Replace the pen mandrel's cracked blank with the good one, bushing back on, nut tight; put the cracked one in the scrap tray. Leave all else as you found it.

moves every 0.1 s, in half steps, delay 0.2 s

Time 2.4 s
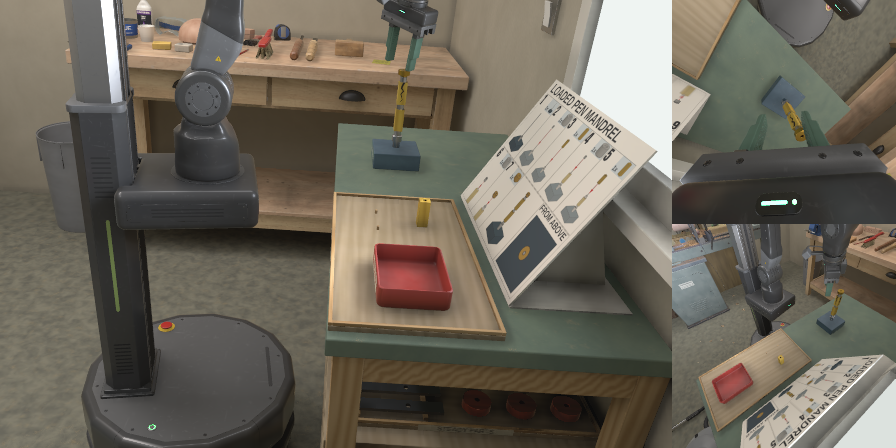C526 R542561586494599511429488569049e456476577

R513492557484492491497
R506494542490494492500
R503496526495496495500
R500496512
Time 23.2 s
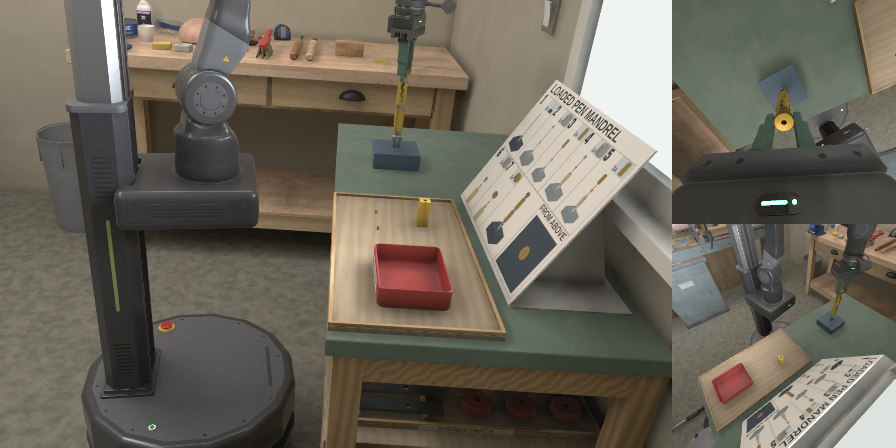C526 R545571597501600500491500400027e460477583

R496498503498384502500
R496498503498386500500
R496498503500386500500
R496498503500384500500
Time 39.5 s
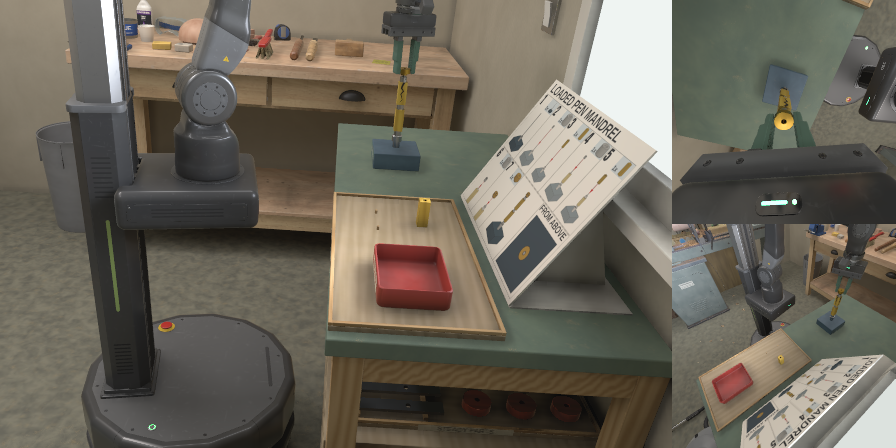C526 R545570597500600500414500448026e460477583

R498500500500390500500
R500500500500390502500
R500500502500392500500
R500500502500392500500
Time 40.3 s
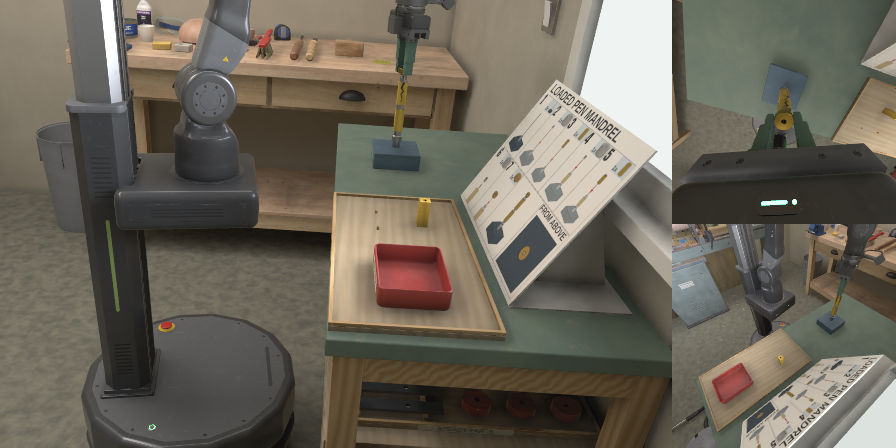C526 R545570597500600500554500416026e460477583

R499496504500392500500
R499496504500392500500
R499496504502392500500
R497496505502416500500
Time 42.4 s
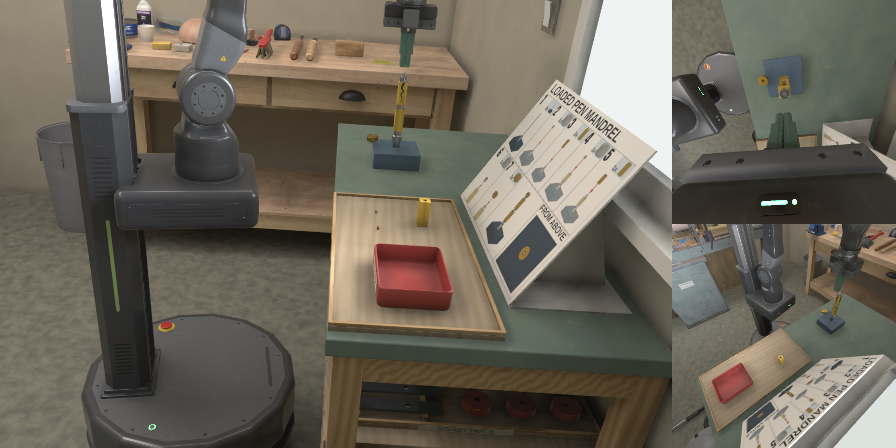C526 R543566583500600500597500477000e457476579

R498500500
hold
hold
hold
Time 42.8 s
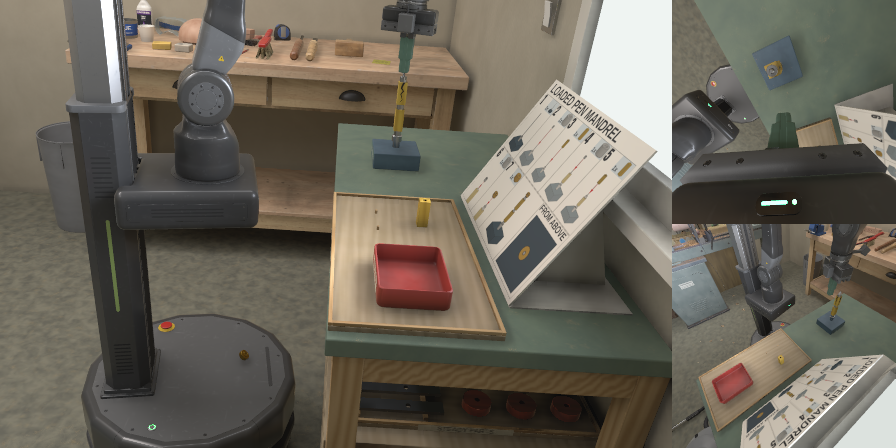C526 R543566581499600500595501468000e456476578

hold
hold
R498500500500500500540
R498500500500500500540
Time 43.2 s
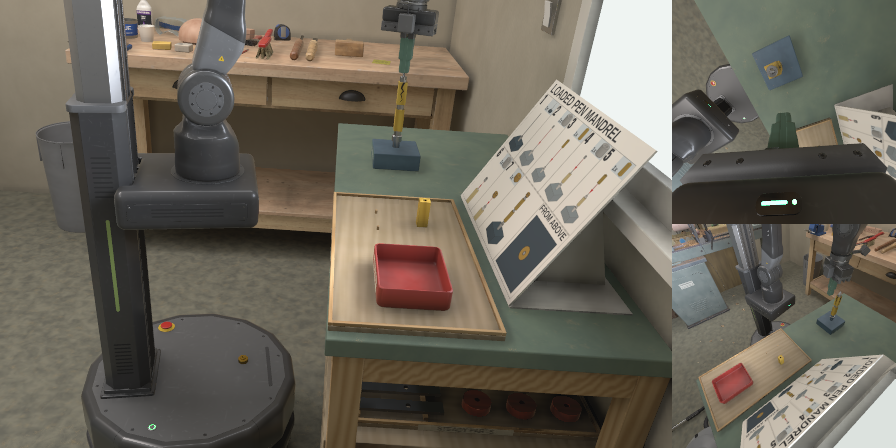C526 R543566581499600500595501468000e456476578

R498498498500500500540
R500498498500500500540
R500498500500500500529
hold
hold
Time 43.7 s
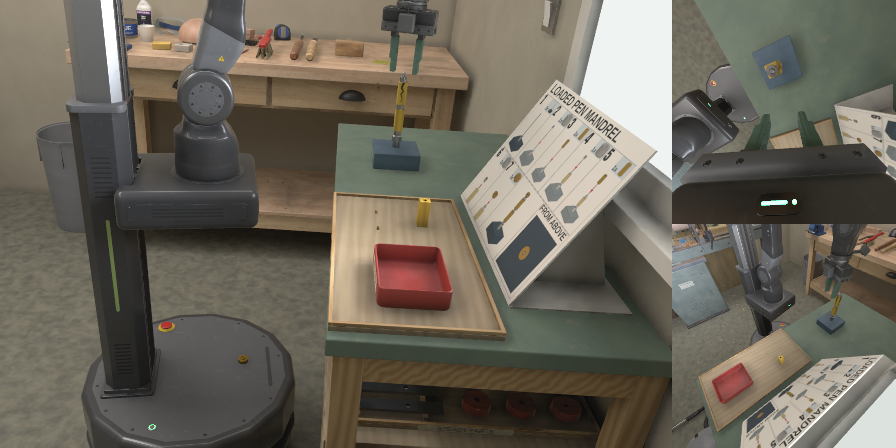C526 R543566581499600500595501468046e457476578

hold
R498498502502504500500
R497498505504510497500
R496496511507522496500
R495494517509534496497
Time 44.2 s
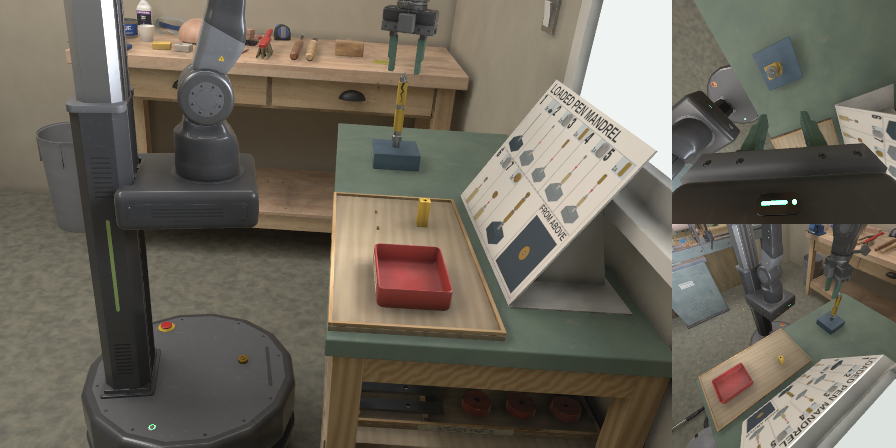C526 R543566581500600501594501465046e456476578

R496490523513546493500
R496488529516556489500
R496488531515562485500
R498488529515564483496
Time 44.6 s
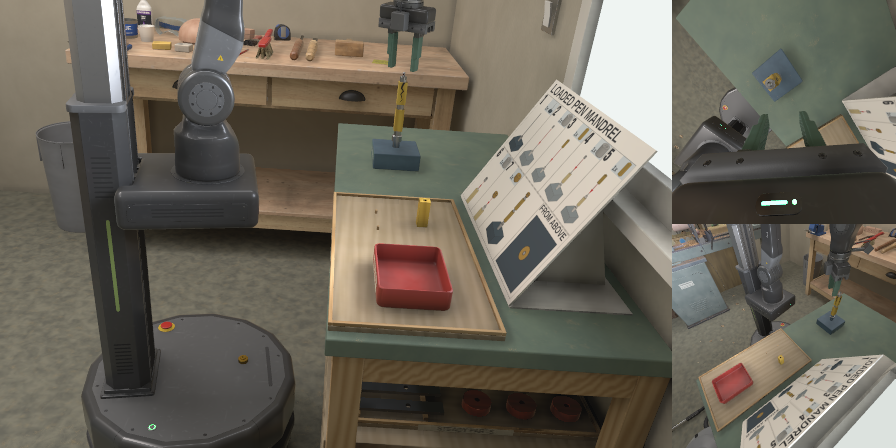C526 R542564587509599510574500433043e451475577

R498486529513564483500
R497486527511562482500
R497490527508562480500
R499494525506560480497
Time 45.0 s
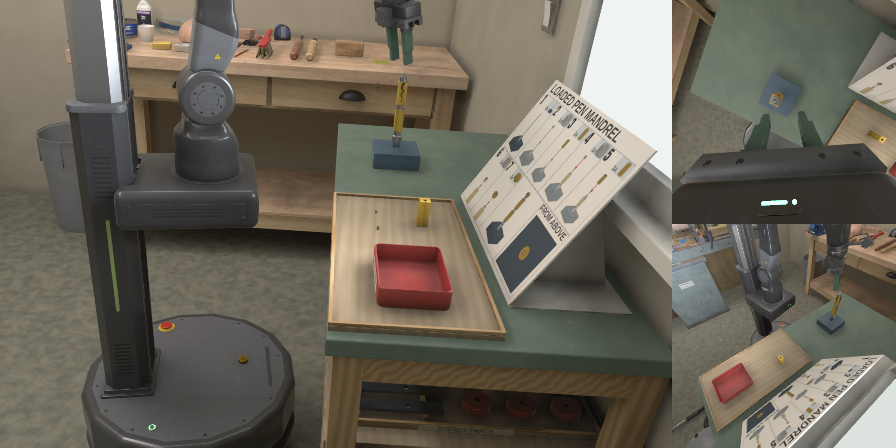C526 R542562593527596510536500407039e441474575

R500500520505550483500
R499508515504538487500
R500512508502524491500
R498514502
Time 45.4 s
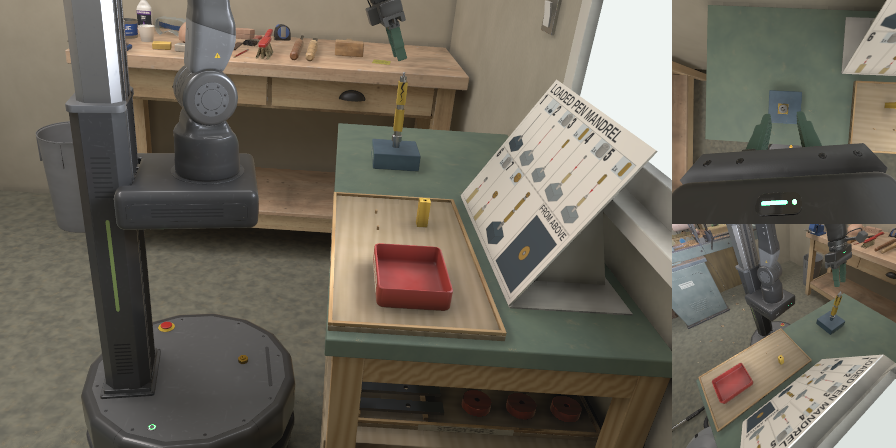C526 R542562597539592502505500400036e437474574

R500510500500504500500
hold
R500500500500500500500
hold
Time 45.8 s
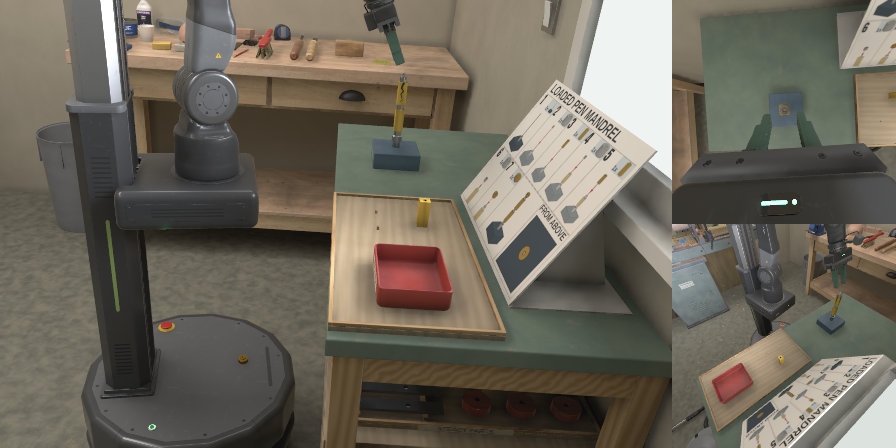C526 R542564597540592500500500400036e437474574

hold
R506510499
R512522498
R516534497
R518538497
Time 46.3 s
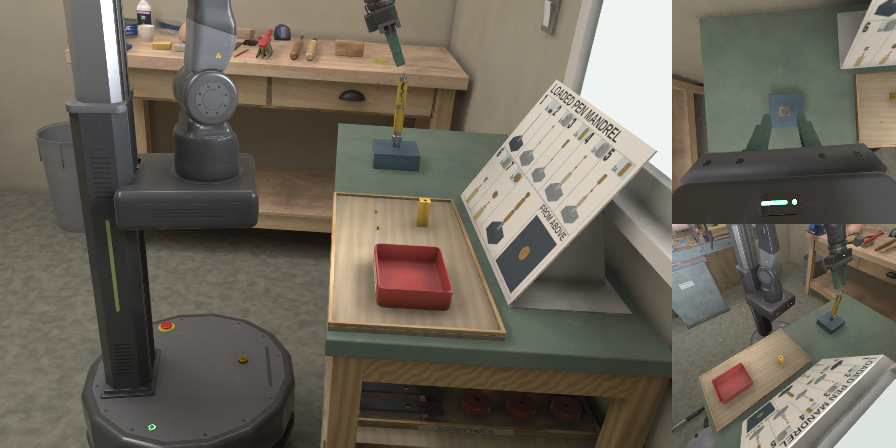C526 R543566597540592500500500400036e439474575

R516532499
R510522500
R504510499
R500502500
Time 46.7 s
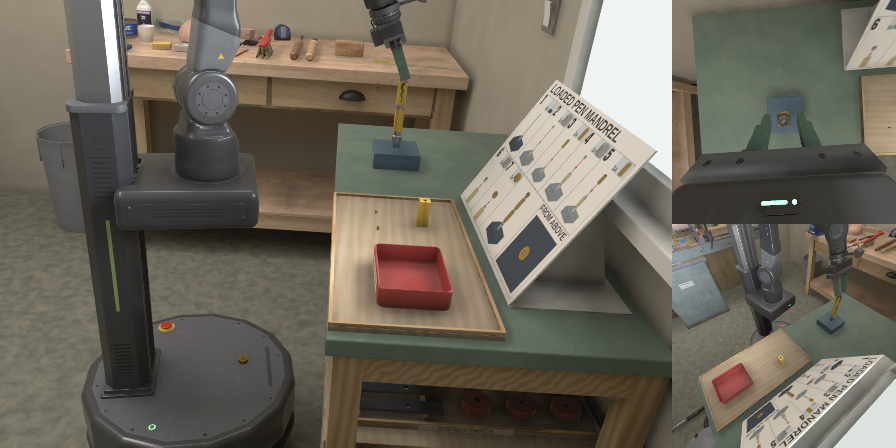C526 R546573597540592500500500400036e445474578

hold
R498498500500500500464
hold
hold
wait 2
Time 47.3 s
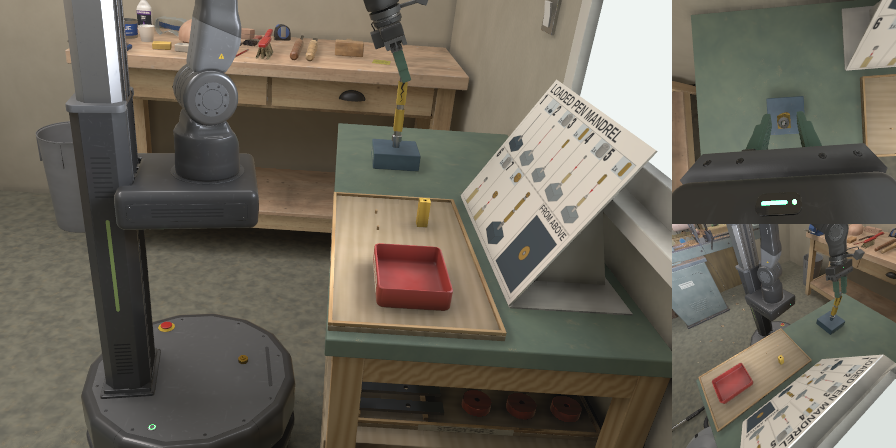C526 R547573597540592500500500400021e445475578

hold
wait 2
R500488498
R500476498
R500462498
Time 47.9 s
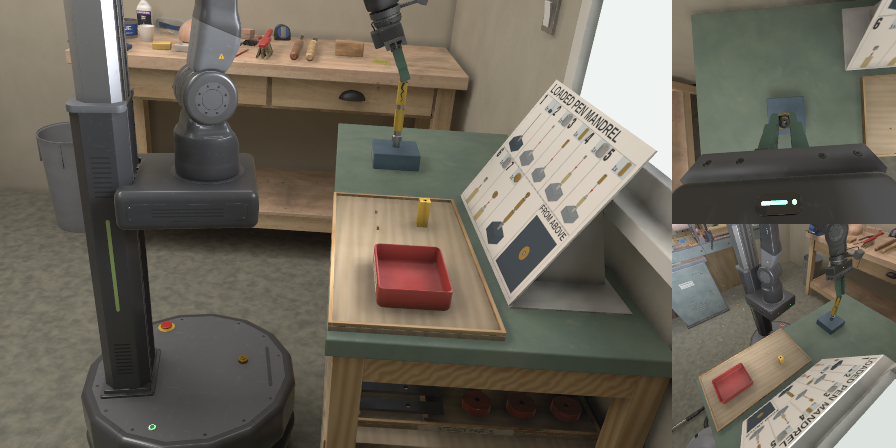C526 R547573597540592500500500400015e445474578

R501458496
R509466486500502500500
R519480470500504500500
R535496448500508500500
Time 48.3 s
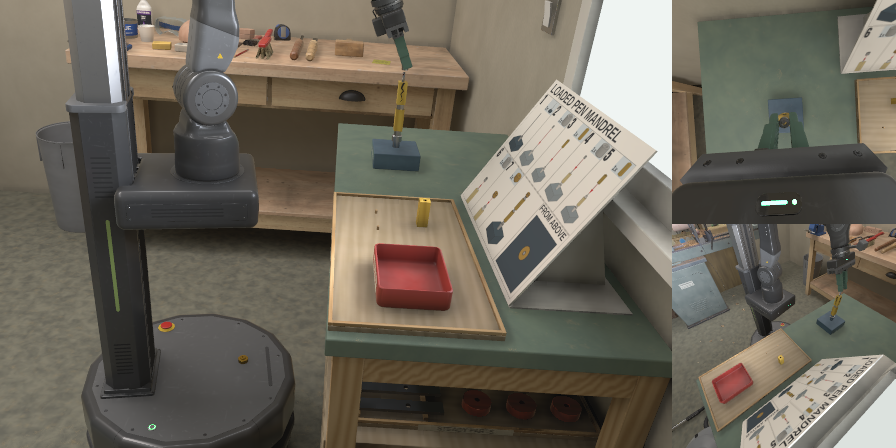C526 R547565595540592500500500400015e442474576

R548506431500510500500
R555512420500514500500
R558518413498514498500
R555534416498514498500
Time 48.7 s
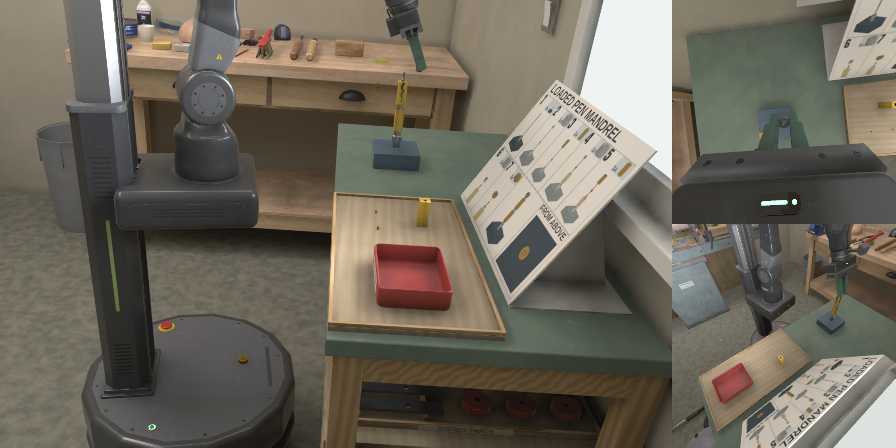C526 R557565582539592498493501400015e449475577

R550554425498512498500
R538576446500508500500
R524592465500506500500
R509602482
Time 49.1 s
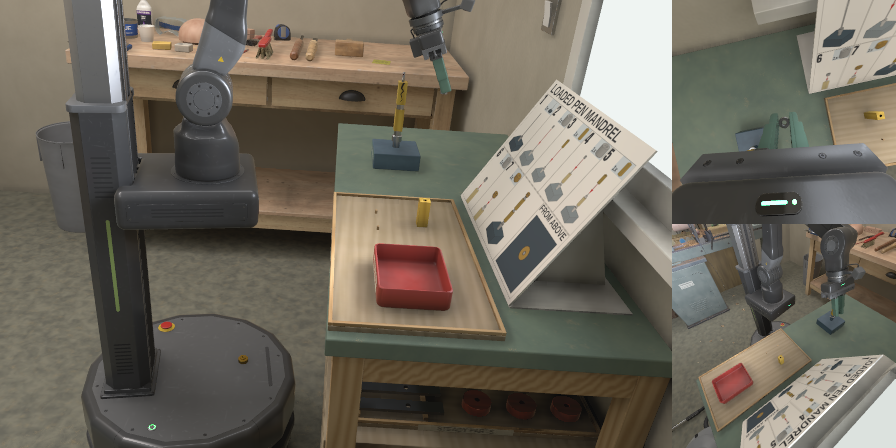C526 R568579565539592494484501401015e464478577

R501606494
R498608500
R496604503
R496592503
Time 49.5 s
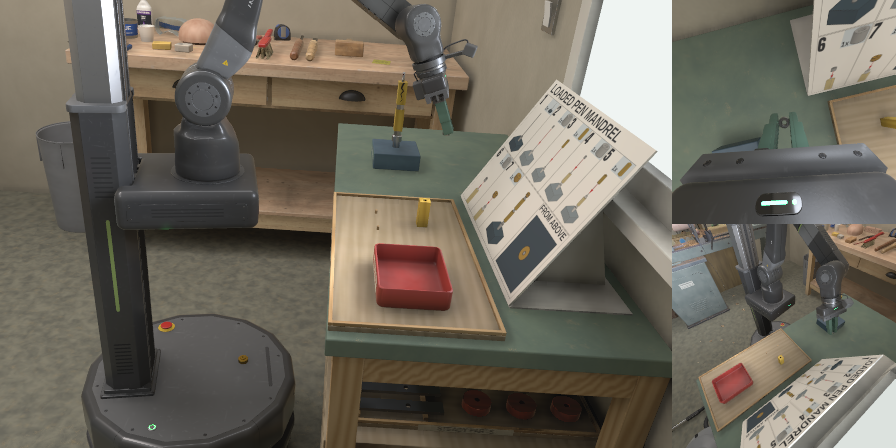C526 R569599564539592493483500401015e479483577

R496576501
R498550500
R498528500
R496512501
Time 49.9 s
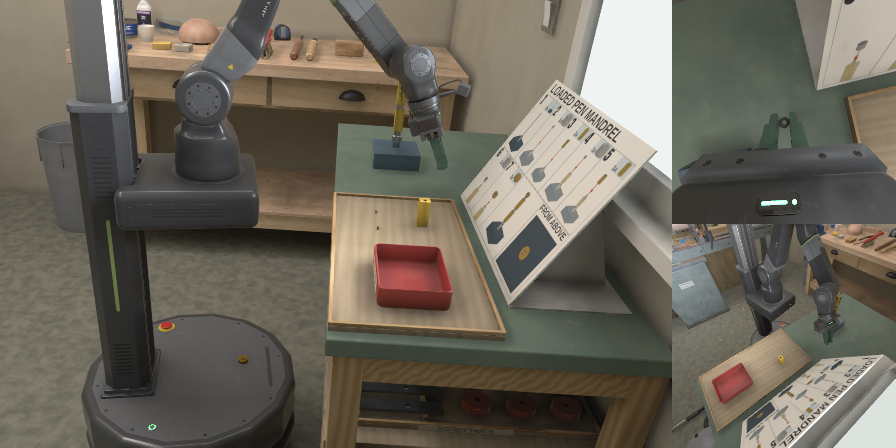C526 R569616564539592493483500401015e490489579

hold
hold
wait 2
R500506500
R500514500
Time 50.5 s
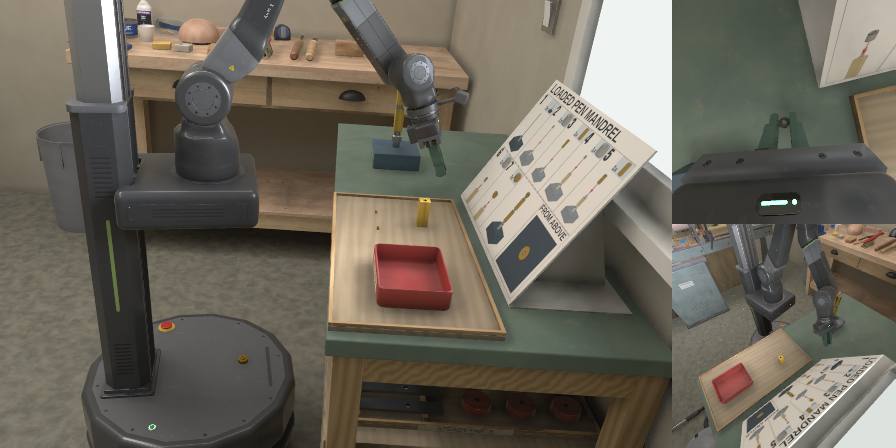C526 R568617564539592493483500401015e492490579

R500518500
R498518500
R498516500
R498512500500500500519
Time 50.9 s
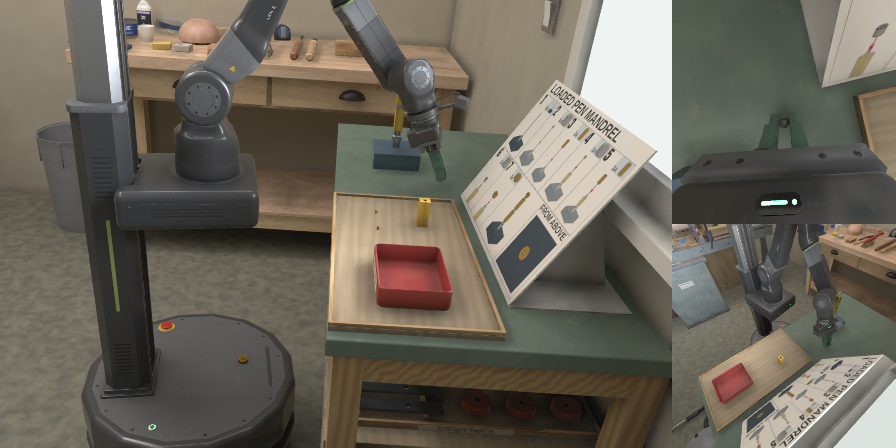C526 R569621564539592493483500401015e495492579

hold
hold
hold
hold
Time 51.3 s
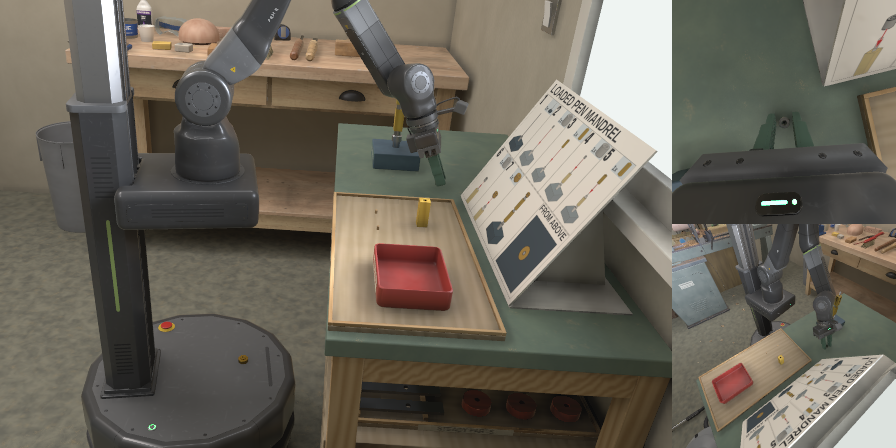C526 R569623564539592493483500401034e496493579

hold
R492488500
R488476502
R481458506500500498500
R478440511500498498500
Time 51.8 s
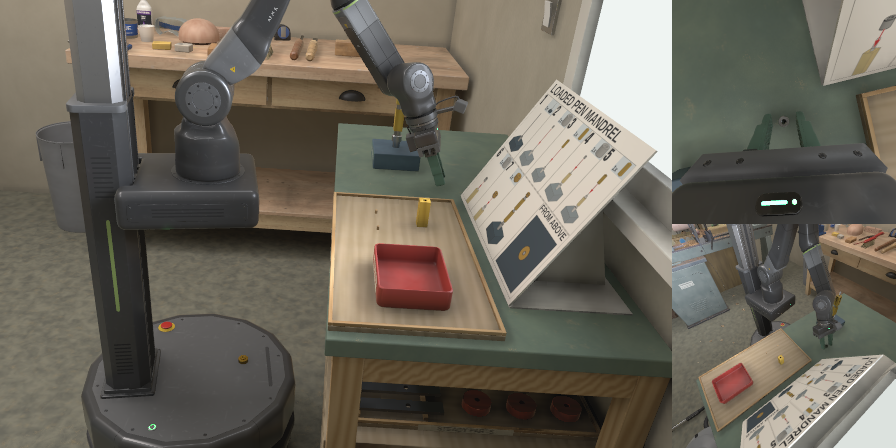C526 R567620565539592493483500401034e494491579

R475422519500494498500
R473410528499492496500
R472404532499490496500
R472402532499490496500
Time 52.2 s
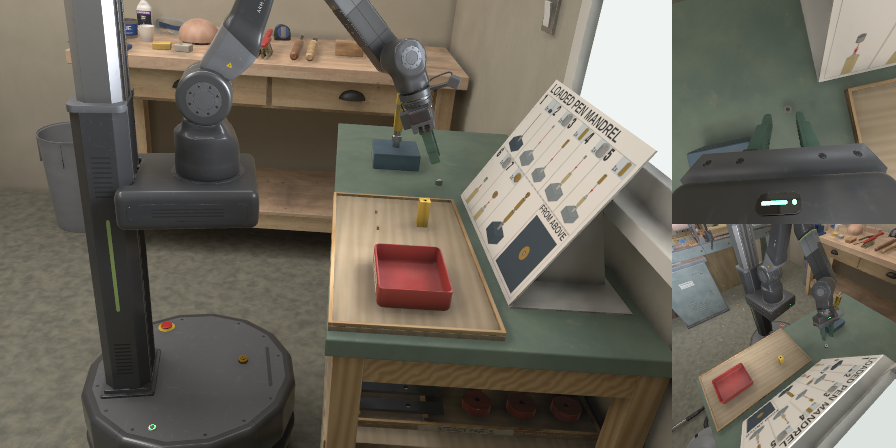C526 R563605568541591494486500401034e478483579

R474400534501490496500
R472402534501490496500
R467406539499490496500
R460414547499492496506
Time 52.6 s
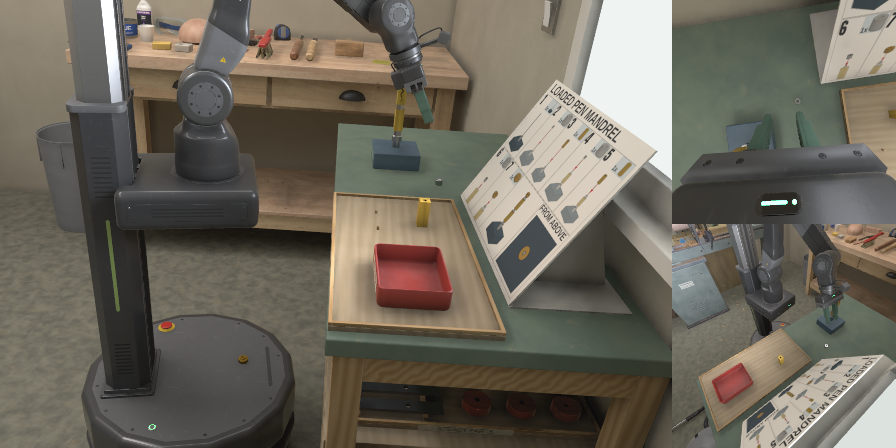C526 R556582576545589498495500400034e458476578

R450432559499494496500
R444452566502494498509
R445474564
R452492554500498500500
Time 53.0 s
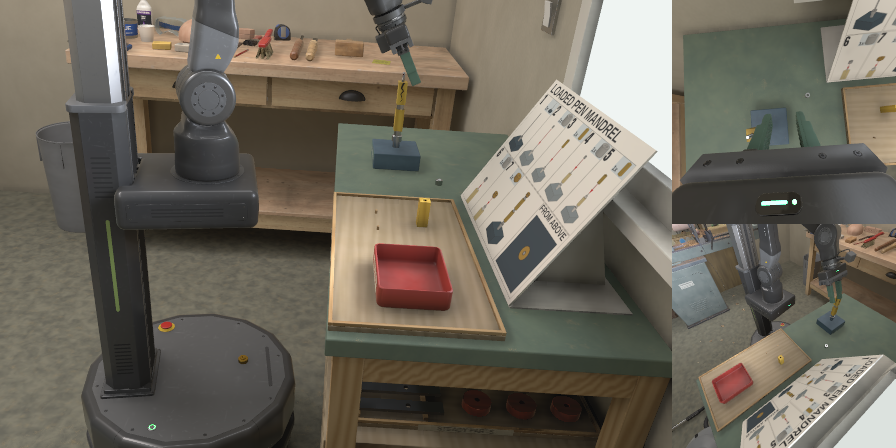C526 R546569589548588500499500400042e440474575

R467502539
R480502524
R492502512
hold
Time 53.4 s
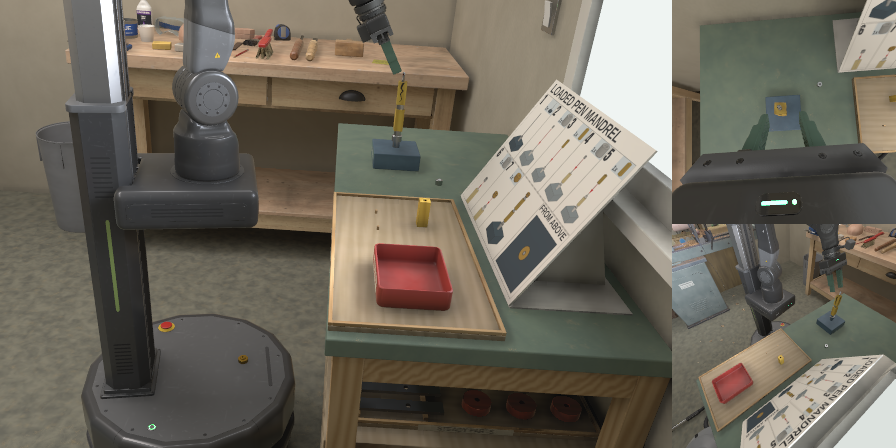C526 R540568596548588499500500400043e435474573

hold
hold
hold
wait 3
R502500500
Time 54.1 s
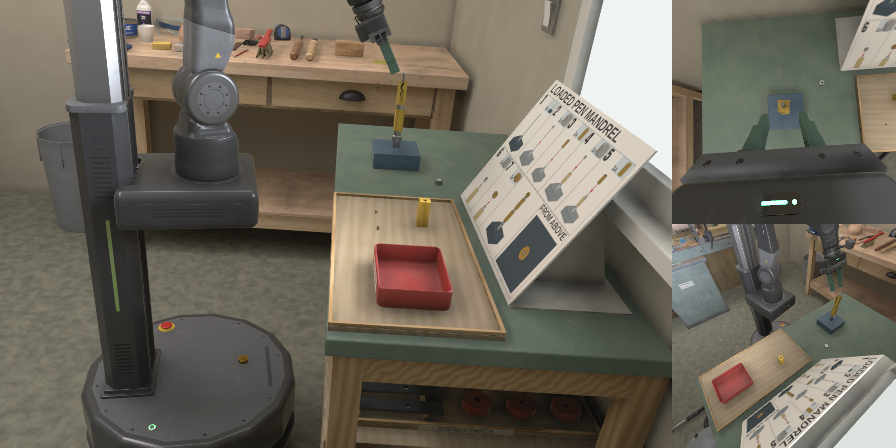C526 R540569597547588500500500400043e435474573

hold
R500500500
hold
R500500500
R504508499
R510518500
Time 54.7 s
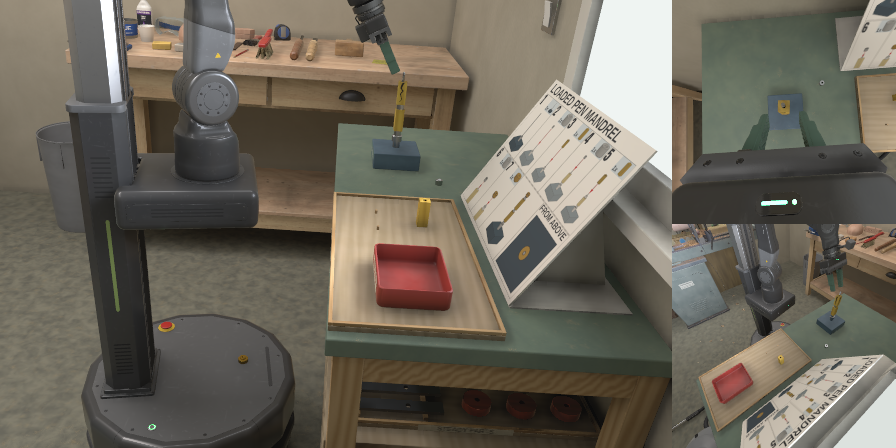C526 R540569597547588500500500400043e435474573

R520534498
R526544499
R524544499
R520536500
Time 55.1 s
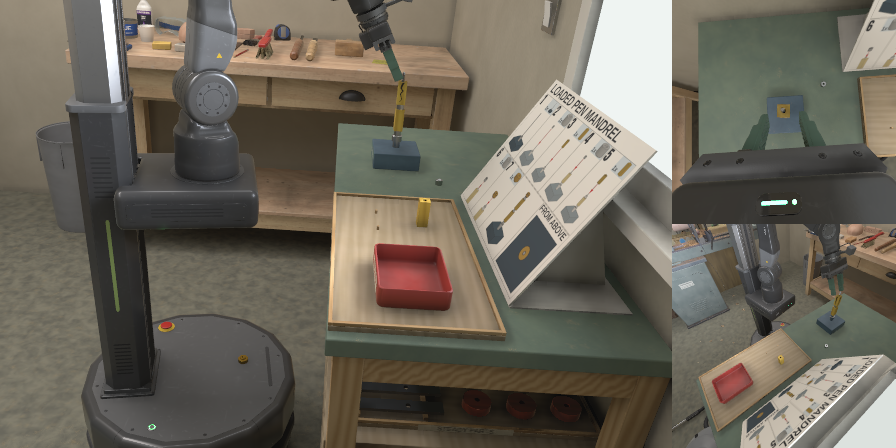C526 R544575597547588500500500400043e442474576

R514524499502502500500
R508516500
R502508500500500500500
hold
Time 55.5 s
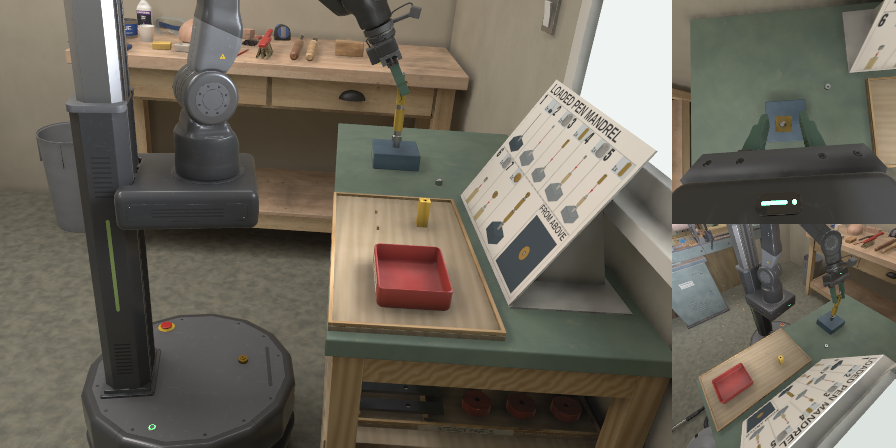C526 R547581597547588500499501400043e448475579

hold
R500498500500500500460
R500498500500500500460
R500500500500500500460
R500500498500500500470
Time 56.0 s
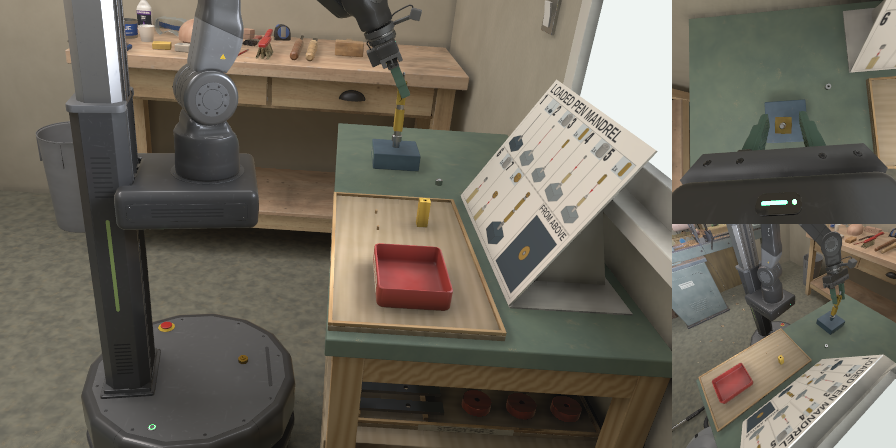C526 R547582597547588500499500400041e448475579

hold
hold
hold
hold
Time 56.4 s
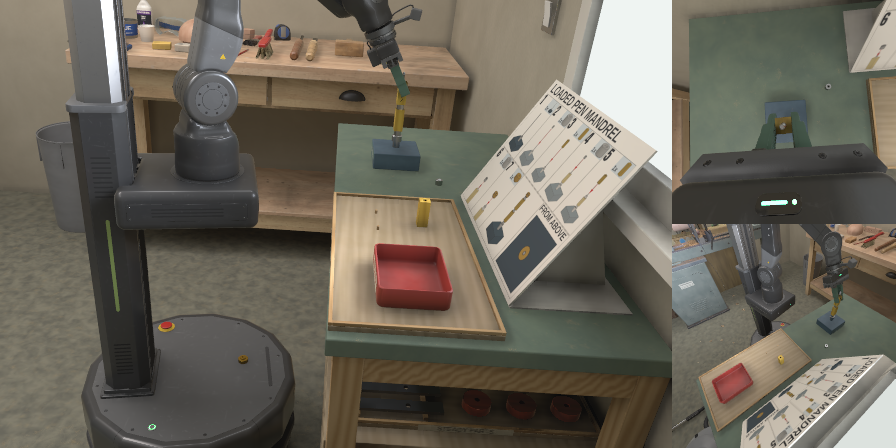C526 R547582597547588500499500400019e448475579

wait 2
R498486500
R498472500
R500452498
R500440498
R500430498
R500430498
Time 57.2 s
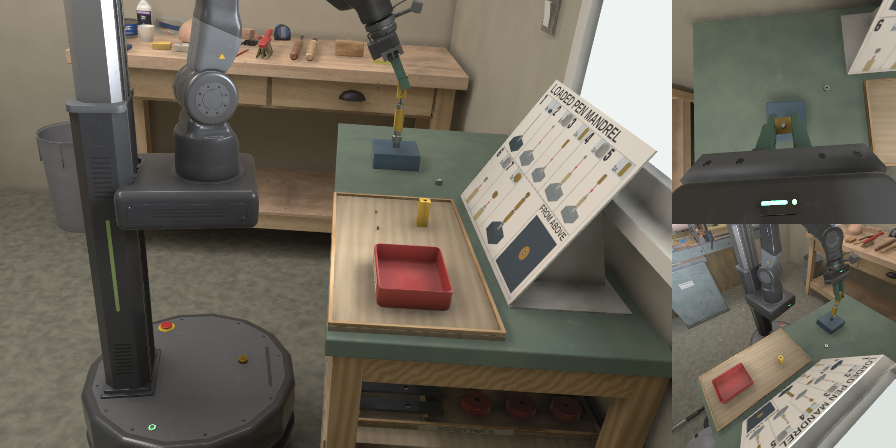C526 R547575597547588500499500400019e443474577

R498436492
R499448484
R498468460
R498488437
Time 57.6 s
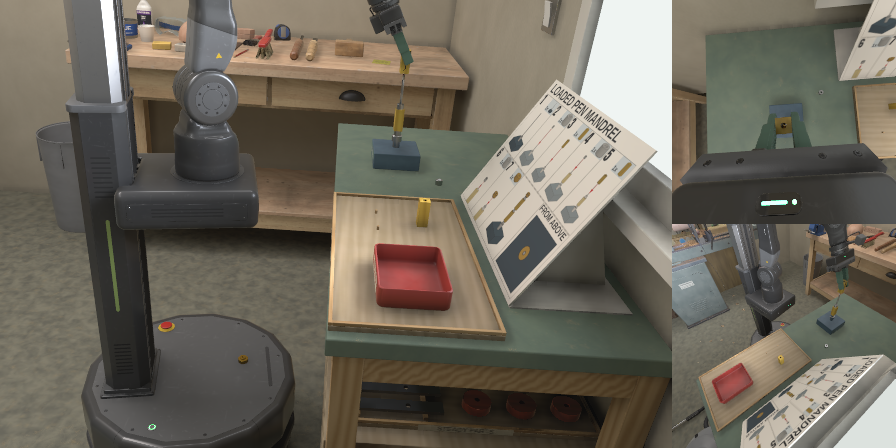C526 R547561596547588500499500400019e437474574

R497504411500504500500
R496512395500508500500
R494516389500512500500
R494522389498518500500
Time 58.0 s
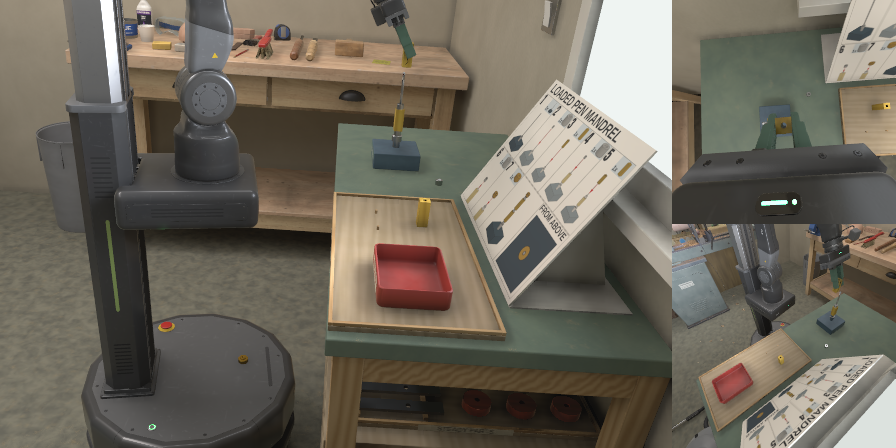C526 R546559581547588500498501400019e433474573

R494528389498524500500
R494532389498526500500
R494534389498528500500
R494534389498530500500
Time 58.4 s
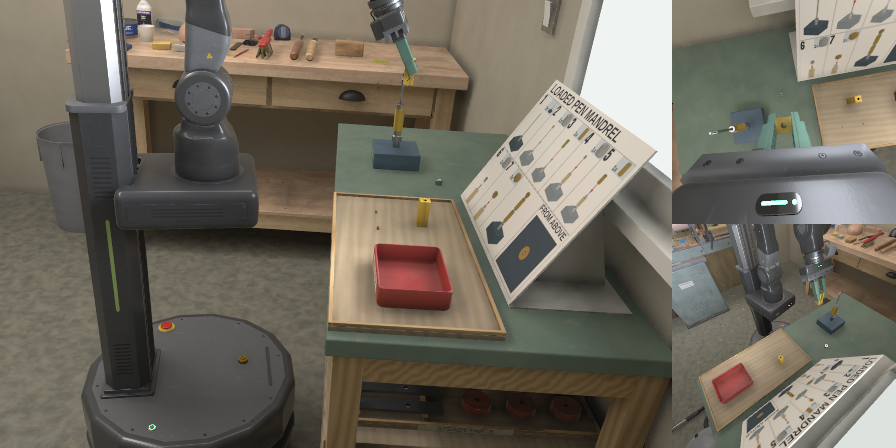C526 R545564557546588494484501401019e436474573

R494534389498530500500
R494534389498530500500
R492534389498530500500
R492534389498530498500
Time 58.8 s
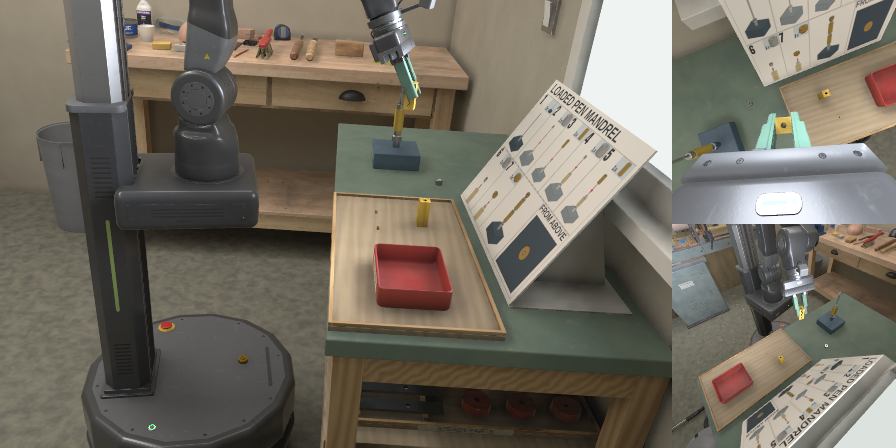C526 R544572531543589483462501407019e445474572

R495534391498530498500
R495534391500530500500
R493534391500528500500
R492534389498528500500
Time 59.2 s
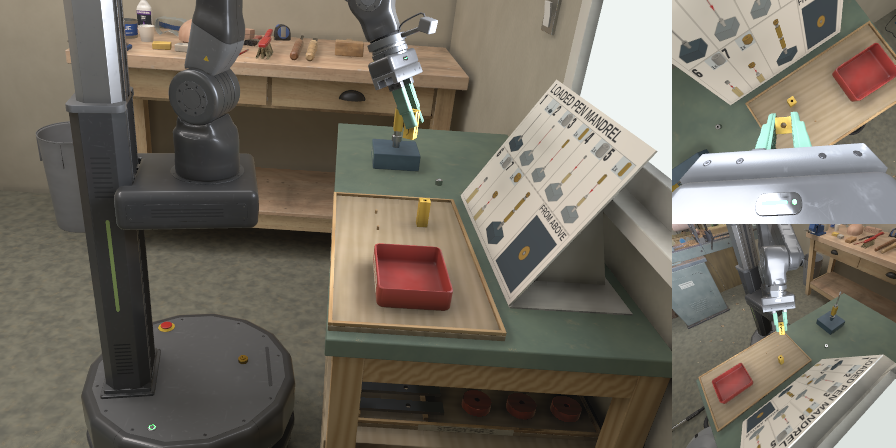C526 R542579507539589474443501418019e456476565

R493534391498530500500
R493534391498530500500
R493536391498526500500
R493540393498524500500
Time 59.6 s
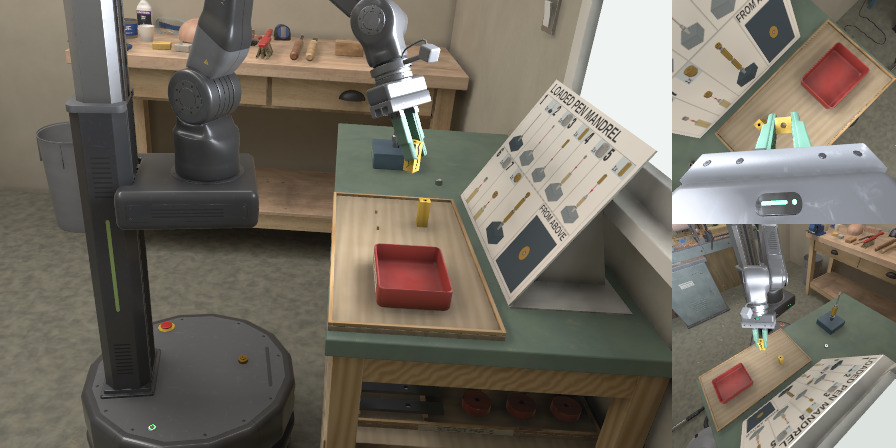C526 R541586487533589468429501429019e467480555

R494544397498520500500
R495548403500516498500
R496548417500510498500
R497544433
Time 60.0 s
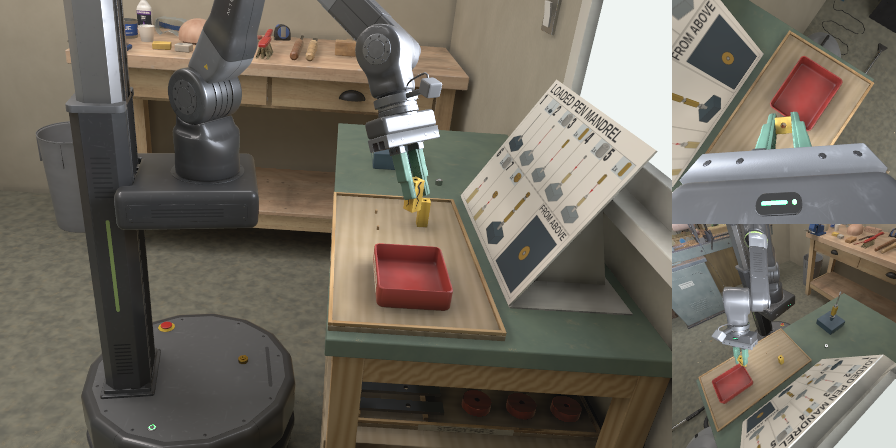C526 R539595464527589463419500441019e477488541

R497530456498502500500
R497518474
R498508492
hold
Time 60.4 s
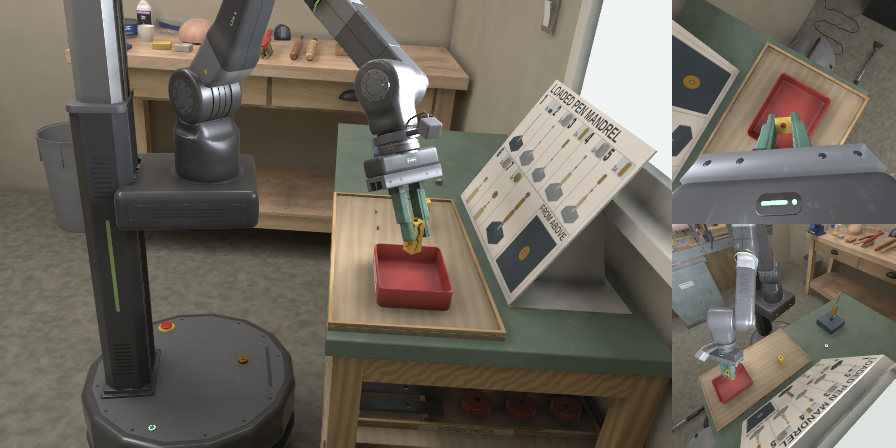C526 R538603451526589462417500444019e482493532

R498498502
hold
hold
hold
hold
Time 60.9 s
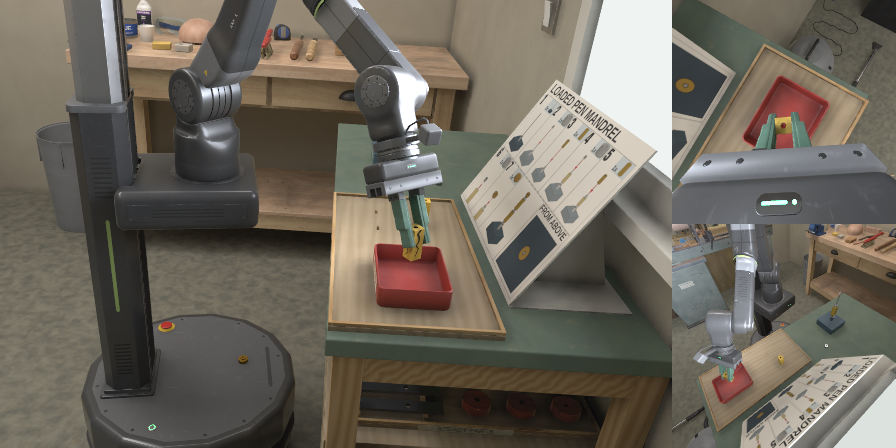C526 R538604451526588461417500444019e482493532

R498496502
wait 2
R498498502
hold
R498500502
R498508502
R498518502
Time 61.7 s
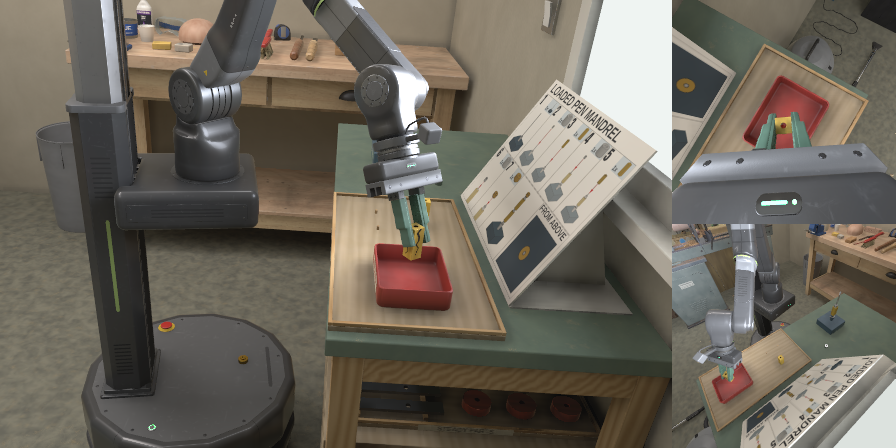C526 R538604451526588461417500444019e482493532

R498530502
R498540502
R498538502
R498530500
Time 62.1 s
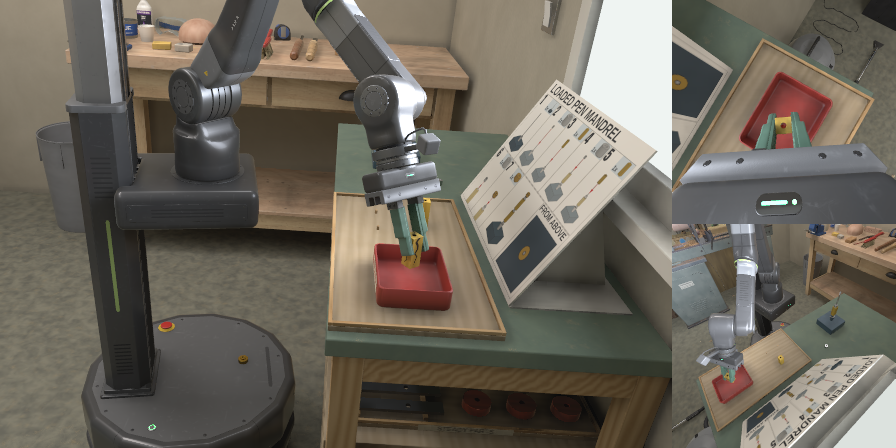C526 R538611451526589461417500444019e484496530

R498520502
R498512502500500500521
R498506502
hold
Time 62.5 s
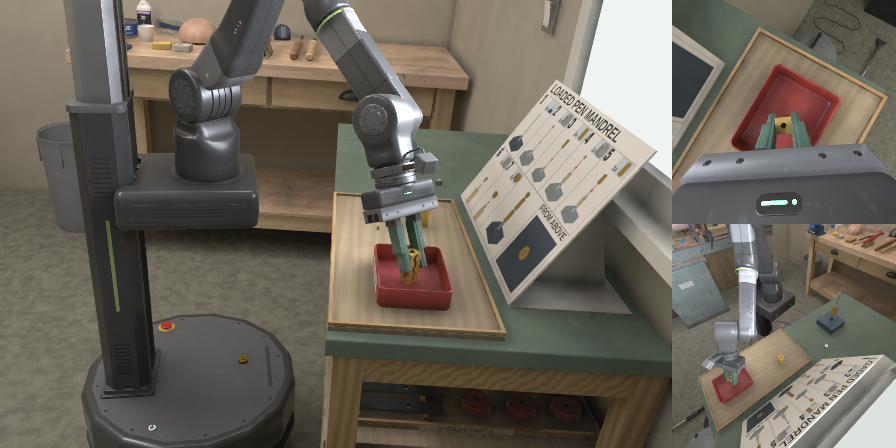C526 R538615451526588461417500444021e486498528

hold
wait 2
R497488505
R492476510
R487460519
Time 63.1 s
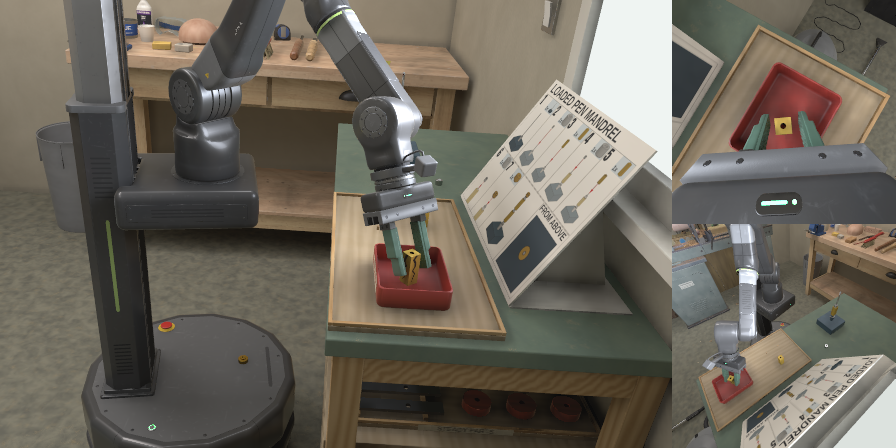C526 R538615451526589461417500444040e486498528

R485448525
R486448531500494500500
R489456537500486500500
R498470541500478500500
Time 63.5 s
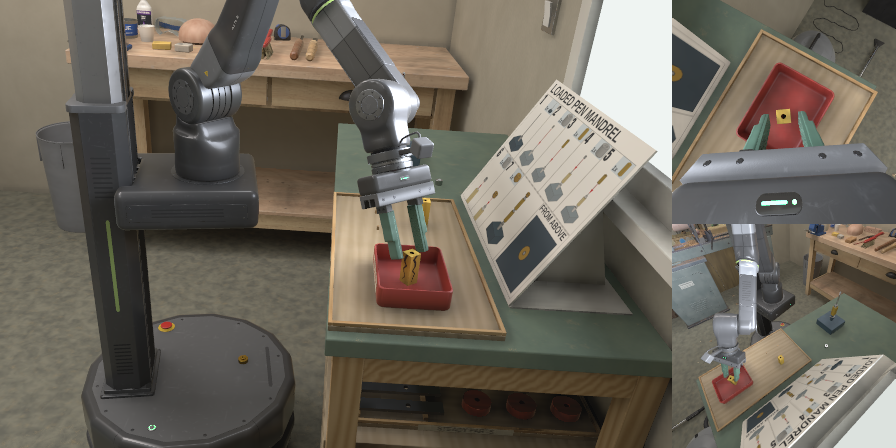C526 R536607455526588461417500444040e480492534

R505484544500472500500
R509492547500468500500
R510496549500466502500
R508496551502464502500
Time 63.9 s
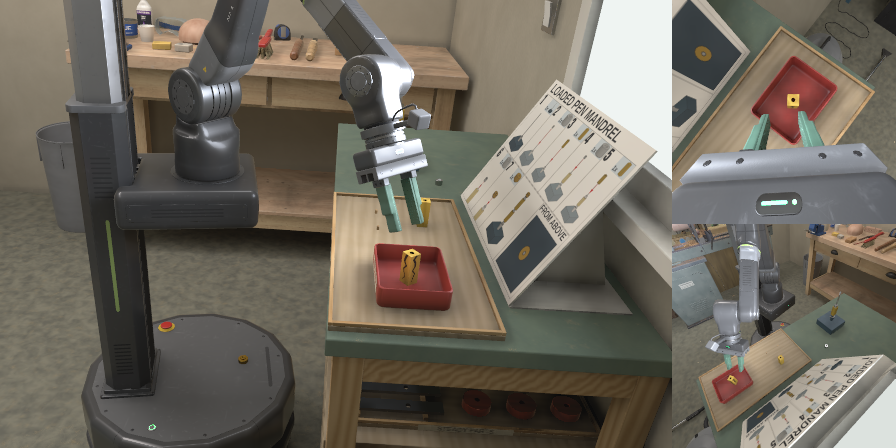C526 R536601465534588467430500428040e476488540

R508498551502464500500
R510496549500464500500
R510496549500464500500
R510496549500464502500
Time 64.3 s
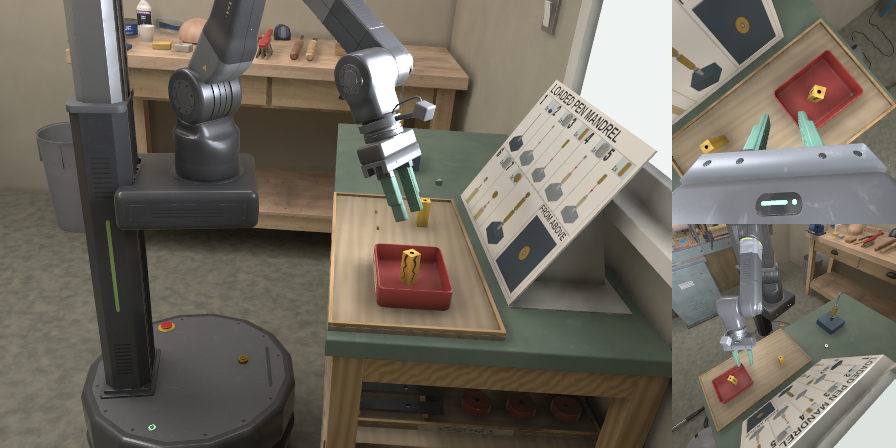C526 R539601475540589477451500413040e474486543

R508498549500464502500
R508498553502464500500
R509498557502464500500
R511500565500466500500
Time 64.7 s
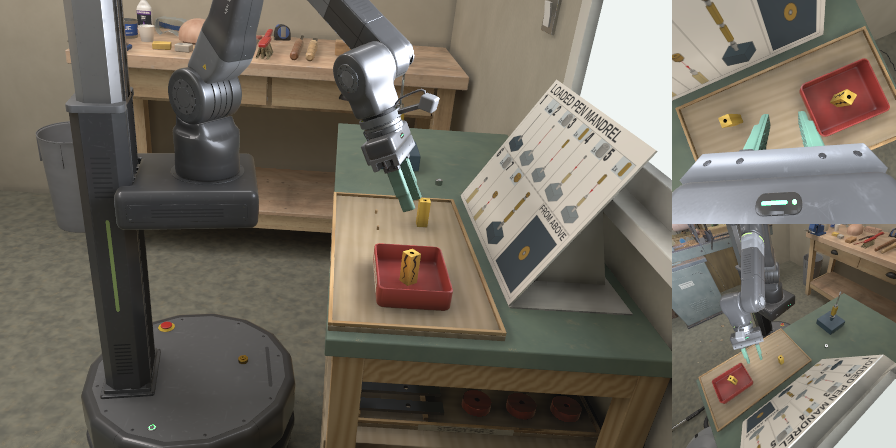C526 R540601484544589487473499404040e472484545

R510504571500468502503
R510508571500476502500
R511510565500484500500
R508508549
